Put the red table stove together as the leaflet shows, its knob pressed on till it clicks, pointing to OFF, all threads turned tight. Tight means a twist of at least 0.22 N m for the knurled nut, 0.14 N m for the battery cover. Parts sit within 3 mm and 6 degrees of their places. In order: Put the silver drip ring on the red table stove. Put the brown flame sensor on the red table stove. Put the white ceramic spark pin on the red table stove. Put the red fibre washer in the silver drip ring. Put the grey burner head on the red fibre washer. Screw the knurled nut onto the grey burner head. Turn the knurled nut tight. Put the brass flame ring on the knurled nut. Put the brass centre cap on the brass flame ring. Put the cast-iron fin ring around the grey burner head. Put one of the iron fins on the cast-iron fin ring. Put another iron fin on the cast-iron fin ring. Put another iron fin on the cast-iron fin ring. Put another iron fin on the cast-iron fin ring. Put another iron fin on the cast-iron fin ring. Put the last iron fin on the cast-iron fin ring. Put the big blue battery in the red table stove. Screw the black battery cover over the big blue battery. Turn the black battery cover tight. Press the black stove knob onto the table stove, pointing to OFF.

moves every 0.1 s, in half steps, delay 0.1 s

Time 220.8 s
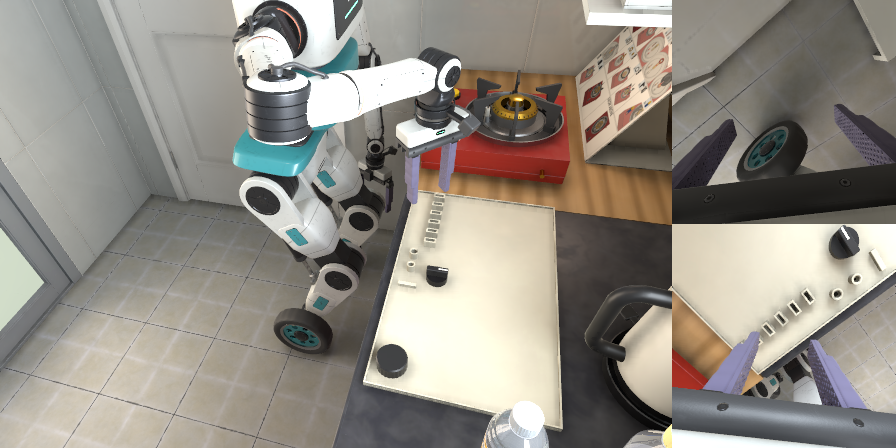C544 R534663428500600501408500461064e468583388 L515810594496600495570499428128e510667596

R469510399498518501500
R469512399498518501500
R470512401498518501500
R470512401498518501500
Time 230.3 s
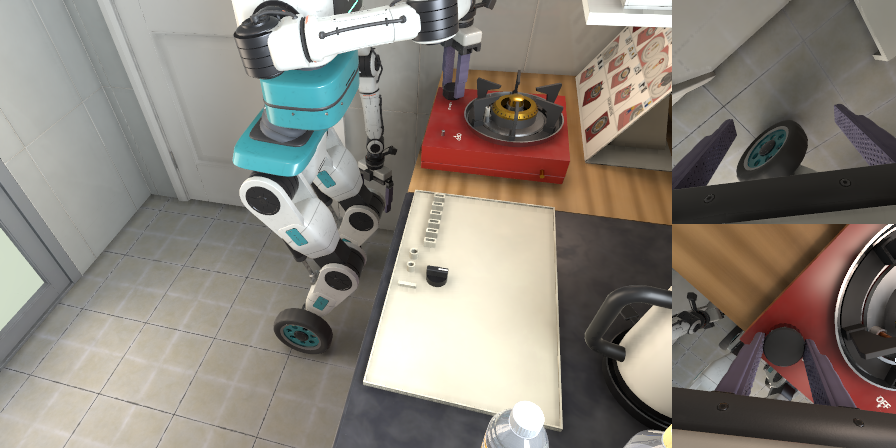C544 R565661533500600500524500403050e538584464 L514810594496600495570499428128e510667597

R502504499500606500500
R502504499500606500500
R502504499500606500500
R502504499500606500500
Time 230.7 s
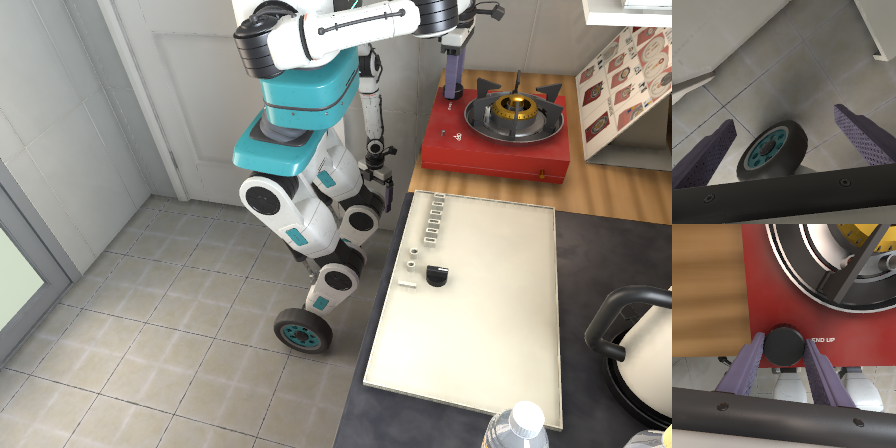C544 R566662533500600500439500421050e537581465 L514810594496600495570499428128e510667596

R502504499500606500500
R502504499500606500500e497484504
R502504499500606500500
R502504499500606500500
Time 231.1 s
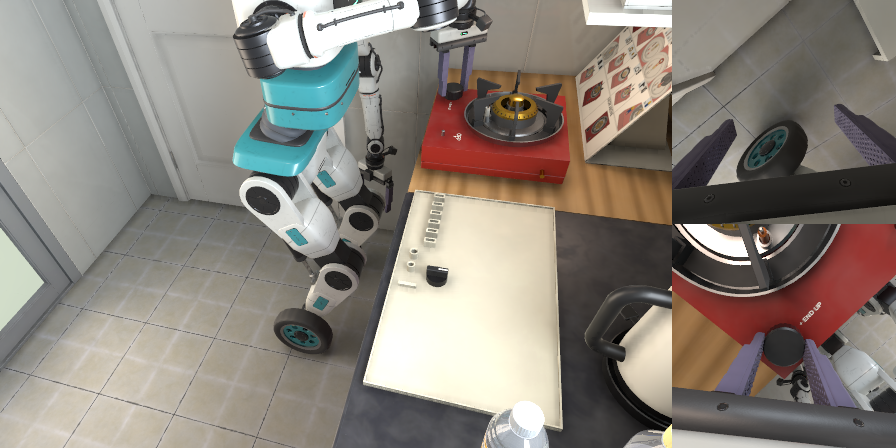C544 R566662533500600500401500490050e537578466 L514810594496600495570499428128e510667596

R502504499500604500500
R502504499499604498500
R502504499499606498500
R502504499500606500500
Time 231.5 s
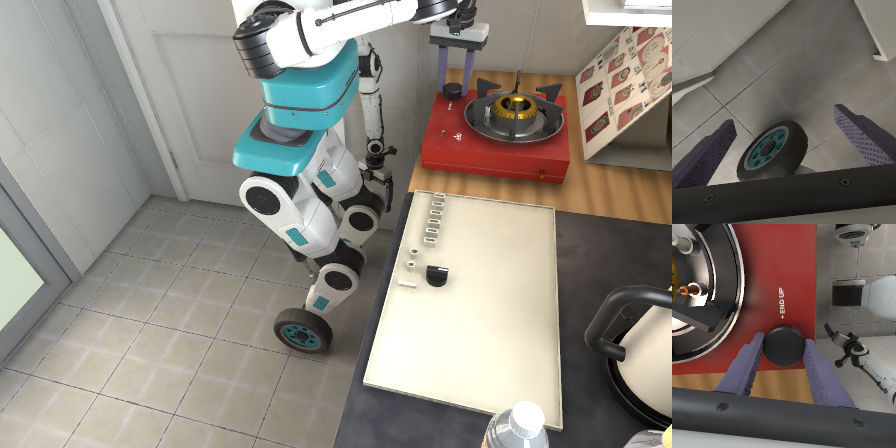C544 R566662533500600500417500556050e536576466 L514810594496600495570499428128e510667596

R502504499500606500500e495478509
R502504499499606498500
R502504499499606498500
R502504499500604500500e500502500
